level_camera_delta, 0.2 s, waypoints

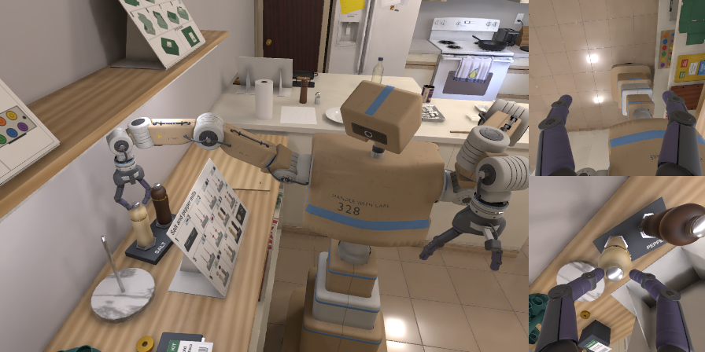R -428 683 842, 0 100 0, 79 0 61, 35, tips 0 -26 146, 0 26 147. L 445 559 491, 0 100 0, -98 0 20, 126, tips 0 75 146, 0 -74 147. Base. Camera 902, 0 56 83, 100 -1 0

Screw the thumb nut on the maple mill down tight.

R500500499500417499501t500499500i500500500 L499500500500500500500 B500500501
